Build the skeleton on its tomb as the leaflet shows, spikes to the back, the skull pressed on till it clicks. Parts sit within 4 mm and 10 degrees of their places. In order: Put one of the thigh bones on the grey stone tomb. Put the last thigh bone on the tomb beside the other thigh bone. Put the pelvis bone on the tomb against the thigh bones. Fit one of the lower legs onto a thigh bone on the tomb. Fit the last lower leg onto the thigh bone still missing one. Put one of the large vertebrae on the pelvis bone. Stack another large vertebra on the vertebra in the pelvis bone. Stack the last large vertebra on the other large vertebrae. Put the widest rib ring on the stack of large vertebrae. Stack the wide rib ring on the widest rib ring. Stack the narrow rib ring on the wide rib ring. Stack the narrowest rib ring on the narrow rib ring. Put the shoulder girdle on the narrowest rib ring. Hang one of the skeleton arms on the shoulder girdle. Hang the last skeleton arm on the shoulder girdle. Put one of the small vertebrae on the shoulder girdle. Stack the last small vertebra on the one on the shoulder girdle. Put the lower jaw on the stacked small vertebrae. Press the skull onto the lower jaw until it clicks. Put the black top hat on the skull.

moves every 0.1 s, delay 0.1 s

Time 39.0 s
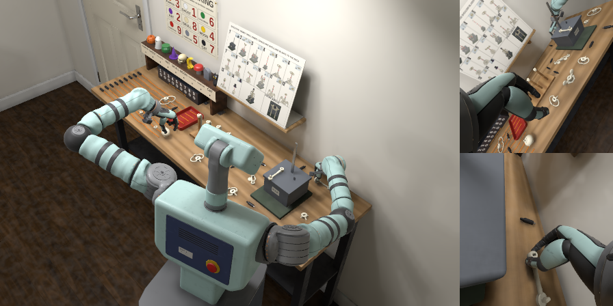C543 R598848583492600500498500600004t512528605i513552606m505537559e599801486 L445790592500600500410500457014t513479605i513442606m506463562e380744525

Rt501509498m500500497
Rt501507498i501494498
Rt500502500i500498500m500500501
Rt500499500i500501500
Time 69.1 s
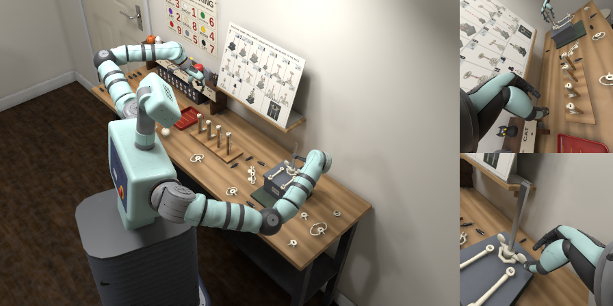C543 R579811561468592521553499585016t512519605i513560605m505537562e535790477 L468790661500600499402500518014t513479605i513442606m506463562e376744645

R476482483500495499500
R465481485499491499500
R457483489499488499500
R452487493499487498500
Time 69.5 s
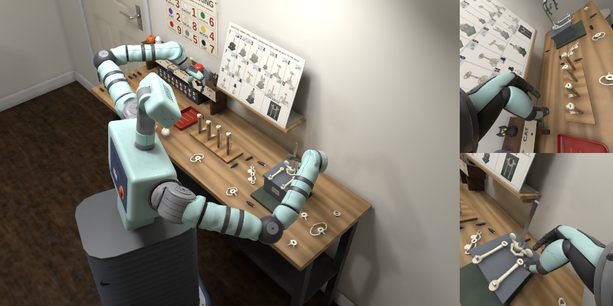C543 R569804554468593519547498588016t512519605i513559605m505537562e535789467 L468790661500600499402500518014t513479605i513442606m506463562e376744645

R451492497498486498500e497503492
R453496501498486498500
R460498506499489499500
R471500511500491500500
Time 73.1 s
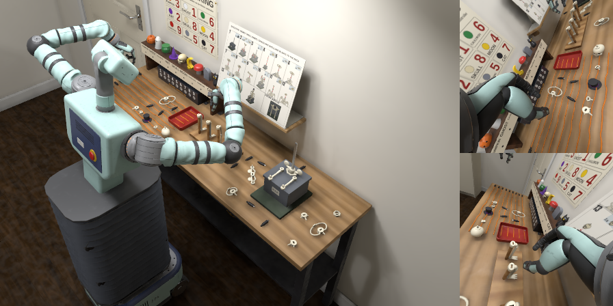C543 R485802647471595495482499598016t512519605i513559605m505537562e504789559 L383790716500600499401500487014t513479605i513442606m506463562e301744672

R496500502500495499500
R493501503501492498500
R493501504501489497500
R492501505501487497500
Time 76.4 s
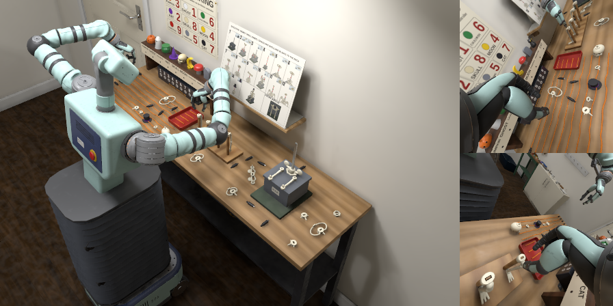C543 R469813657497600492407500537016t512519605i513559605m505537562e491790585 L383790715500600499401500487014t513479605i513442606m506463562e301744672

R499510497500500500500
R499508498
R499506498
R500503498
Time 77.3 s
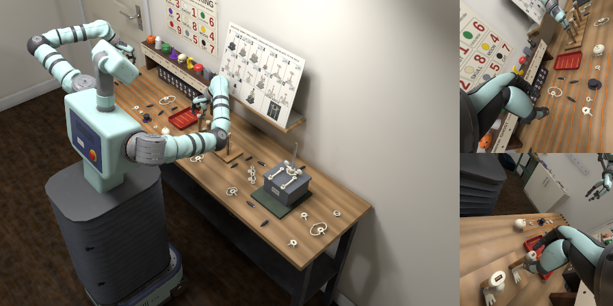C543 R469820656496600492408500538015t512520605i513559605m505537562e490795583 L383790715500600499401500487014t513479605i513442606m506463562e301744672

Rt500505500i500495500
Rt500505500i500495500
Rt500500499i500495500
Rt500499500i500495500
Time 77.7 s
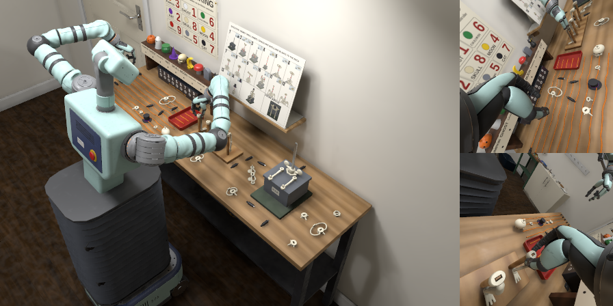C543 R469820656497600492408500538007t513525605i513554605m505537562e490795583 L383790715500600499401500487014t513479605i513442606m506463562e301744672

Rt500504499i500497499
Rt501510498i501495498m500500498
Rm500500497
Ri501494498
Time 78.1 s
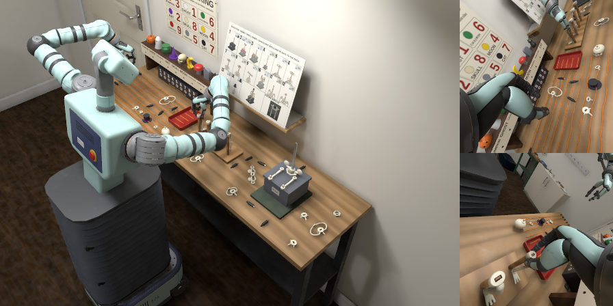C543 R469820656497600492408500538006t513526605i513552605m505537562e490795583 L383790715500600499401500487014t513479605i513442606m506463562e301744672

Rm500500497
Rt500508498
Rm500500497
hold
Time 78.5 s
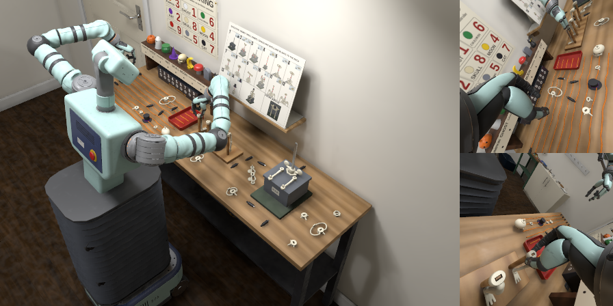C543 R469820656497600492408500538005t513527605i513552605m506537558e490795583 L383790715500600499401500487014t513479605i513442606m506463562e301744672

hold
Rm500500498
R499498499
R499498500
hold
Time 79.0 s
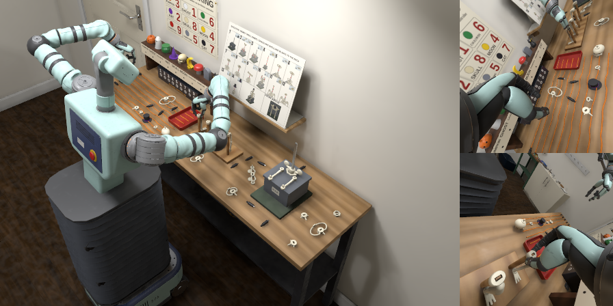C543 R469820656497600492408500538005t513526605i513552605m506537555e490795583 L383790715500600499401500487014t513479605i513442606m506463562e301744672

hold
R500489499500501500500
R500479499500503500500
R502469500500508500500e504488501
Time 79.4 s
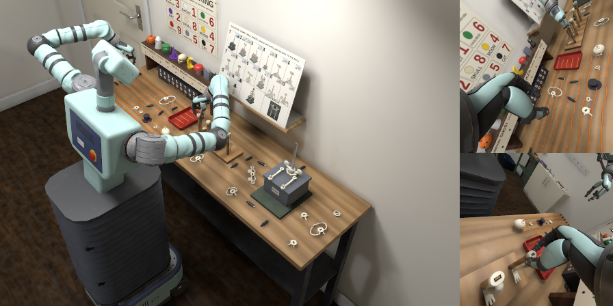C543 R469819656496600492408500539005t513526605i513552605m506537555e491794583 L383790715500600499401500487014t513479605i513442606m506463562e301744672

R504462502500514500500
R505459502501517500500
R505458502500518500500
R504459500500518500500
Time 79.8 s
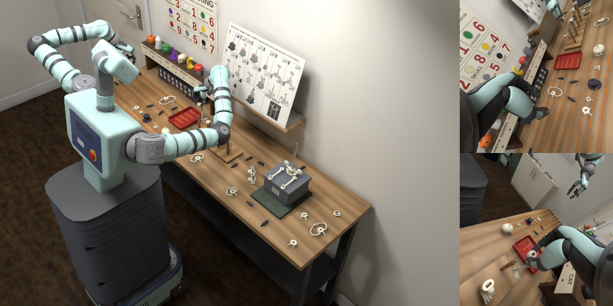C543 R470803657495600493417500555005t513527605i513552605m506537555e494787582 L383790715500600499401500487014t513479605i513442606m506463562e301744672

R502461495500518500500
R498469488500516501500
R495478481501515501500
R495488473500515500500
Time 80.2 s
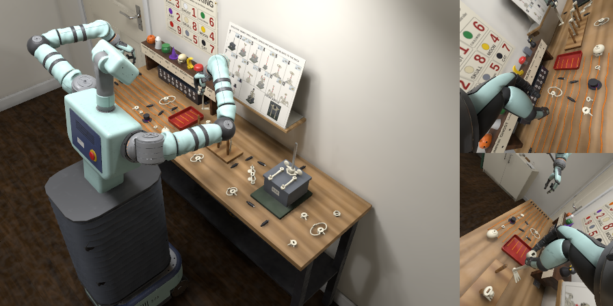C543 R471787656494600494435500576005t513527605i513552605m506537555e499777578 L383790716500600499401500487014t513479605i513442606m506463562e301744672

R498495468500516500500
R505499467500517501500
R512500467500517501500e513502463
R516499468499518501500e510501464
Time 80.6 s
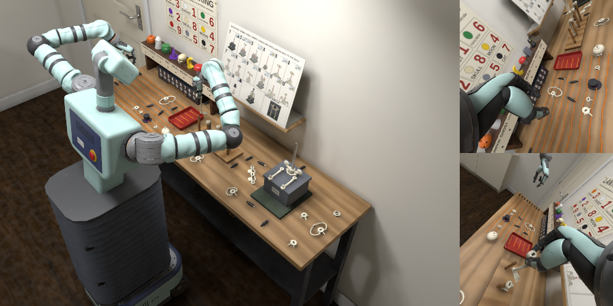C543 R471785642492600498459499591005t513527605i513552605m506537555e507777560 L383790715500600499401500487014t513479605i513442606m506463562e301744672

R519499470499518500500
R520499471499518500500
R521500472499518500500
R522499473499518500500
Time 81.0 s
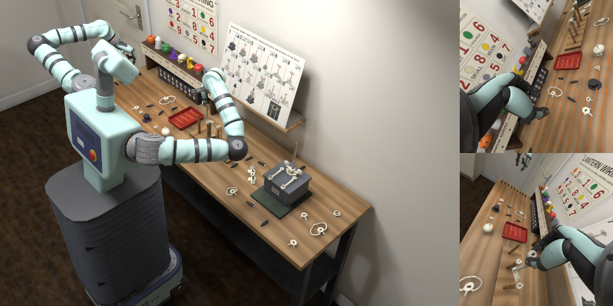C543 R479785629492600500486499599005t513527605i513552605m506537555e510774543 L383790715500600499401500487014t513479605i513442606m506463562e301744672

R521499473499518500500
R521499474500518500500e499494467
R522499474500518500500e497494469
R522499474499518500500e496492468
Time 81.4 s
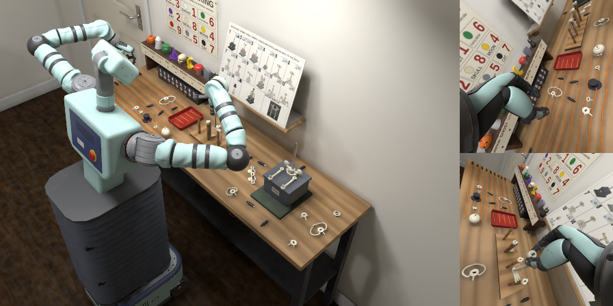C543 R489785617492600502515499599005t513527605i513552605m506537555e509771527 L383790715500600499401500487014t513479605i513442606m506463562e301744672

R522498475499518500500
R521498475500519500500
R521499475500519500500
R521499475499518500500
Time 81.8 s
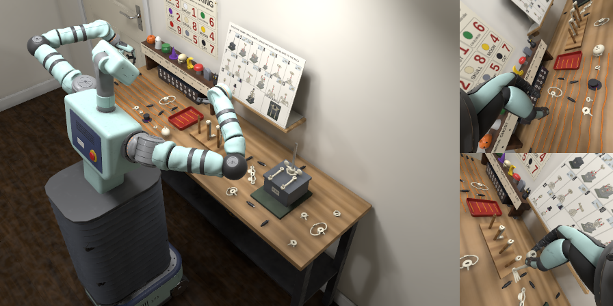C543 R498785608492600504539499592005t513527605i513552605m506537555e507767516 L383790715500600499401500487014t513479605i513442606m506463562e301744672

R521499475499518500500
R521499475500518499500
R521499475500518499500
R521499474499518500500
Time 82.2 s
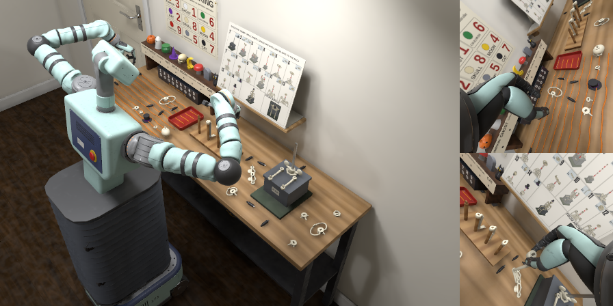C543 R509785596494600506566499575005t513527605i513552605m506537555e499758501 L383790715500600499401500487014t513479605i513442606m506463562e301744672

R522499474499519500500
R522499474500519500500
R522499474500518500500
R522499473499518500500
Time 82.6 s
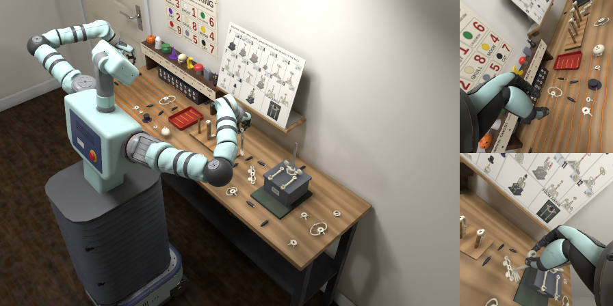C543 R517785586495600508583500556005t513527605i513552605m506537555e494752495 L383790715500600499401500487014t513479605i513442606m506463562e301744672

R522499473499518499500
R522501473500518499500
R523503473500519500500
R522508473499519500500
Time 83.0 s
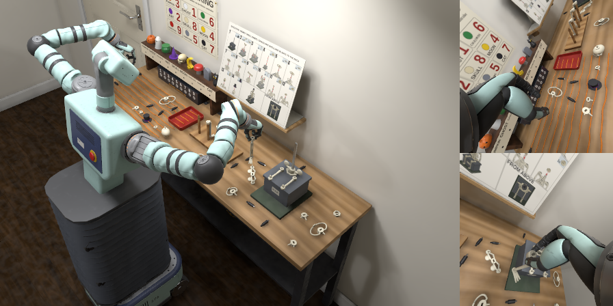C543 R528786574497600509595500531005t513527605i513552605m506537555e487743490 L383790715500600499401500487014t513479605i513442606m506463562e301744672

R521512474499518500500
R520517477500517499500
R517522479500517499500
R514529482499518500500
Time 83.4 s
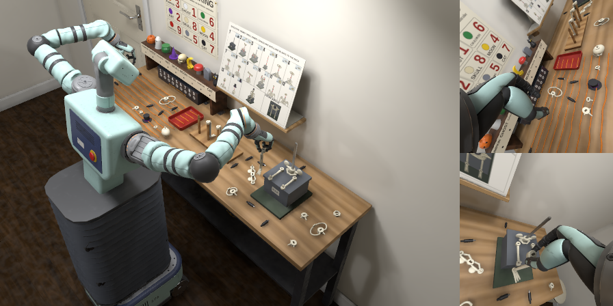C543 R539793562500600509600500500005t513527605i513552605m506537555e485742490 L383790715500600499401500487014t513479605i513442606m506463562e301744672

R511534485499518500500
R508536490499517499500
R504535494500516499500
R501528497500512500500
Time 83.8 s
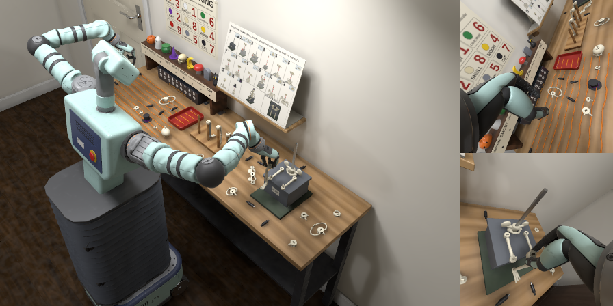C543 R543806557502600508597500476005t513527605i513552605m506537555e490749491 L383790715500600500401500487014t513479605i513442606m506463562e301744672

R500518498499508500500
R499508499
hold
hold
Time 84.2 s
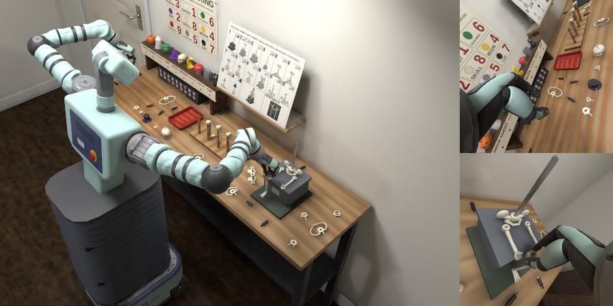C543 R544815556503600507593500463005t513527605i513552605m506537555e493757493 L383790715500600500401500487014t513479605i513442606m506463562e301744672

R499499499
hold
hold
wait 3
R502500507
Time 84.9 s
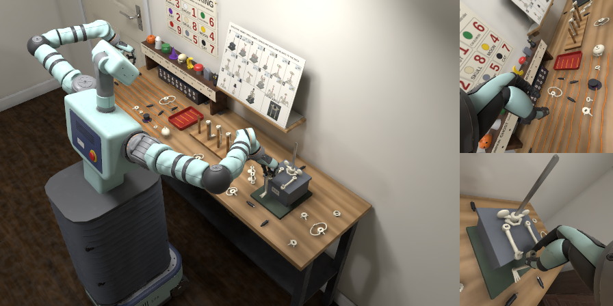C543 R544816556503600507593500464005t513527605i513552605m506537555e493757493 L383790715500600499401500487014t513479605i513442606m506463562e301744672

R504502513500500501500
R503503509
R501504502
R499503499
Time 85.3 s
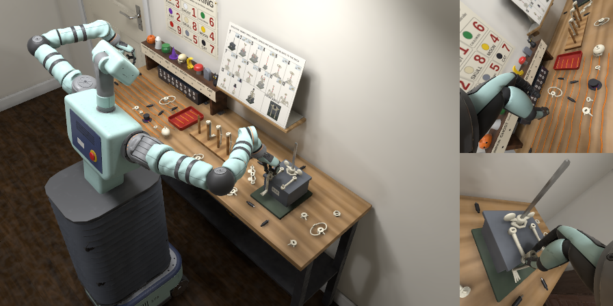C543 R545817560502600507593501463005t513527605i513552605m506537555e496762495 L383790715500600499401500487014t513479605i513442606m506463562e301744672

R498503499
R499503499t502508498m500500499
R500503499
hold
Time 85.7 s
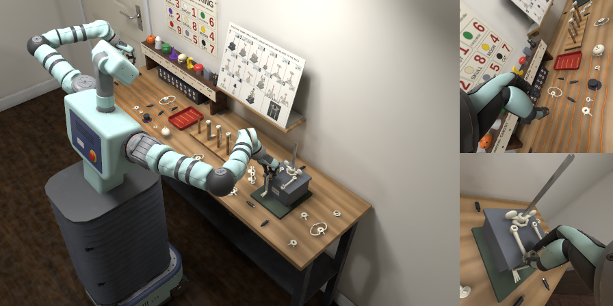C543 R545819560502600507593501463005t513527605i513552605m506537554e497763495 L383790715500600500401500487014t513479605i513442606m506463562e301744672

hold
hold
R499501499
R499503499
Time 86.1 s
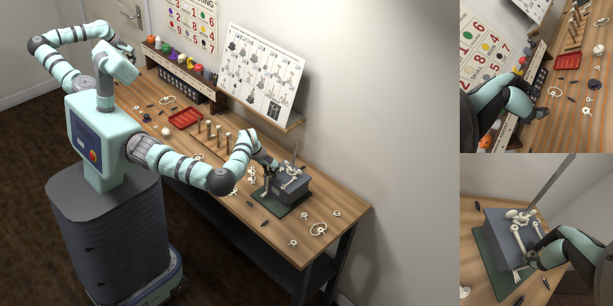C543 R545820560502600507593501463005t514527605i513552605m506537554e497763495 L383790715500600500401500487014t513479605i513442606m506463562e301744672

R500502499
R500500499
hold
hold
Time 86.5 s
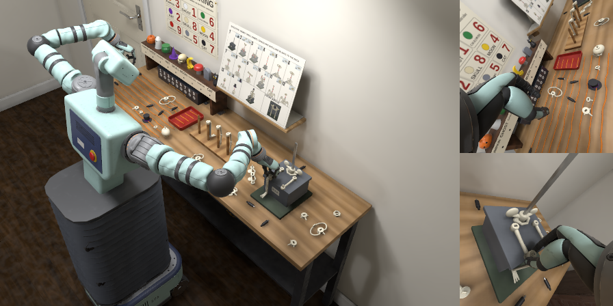C543 R545821560502600507593501463005t514527605i513552605m506537554e497764495 L383790715500600500401500487014t513479605i513442606m506463562e301744672

hold
Rt500508498
hold
R500499500
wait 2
